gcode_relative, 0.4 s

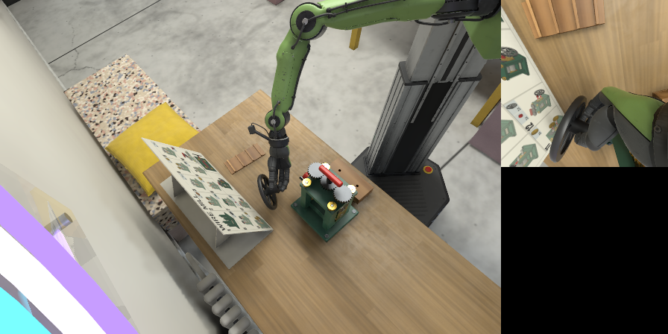R 331 -622 96, 96 -17 -24, -20 22 -96, 22, tips 16 28 124, 20 64 126, 4 64 126, -12 57 122. Base. Camera 811 -581 1071, -50 -10 -86, -1 99 -11

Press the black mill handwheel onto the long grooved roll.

G91 G1 X0.1 Y2.5 Z-5.8 A-12.8 B4.2 C-1.9 S7.0
M100 (thumb) -1.0 -1.0 0.1
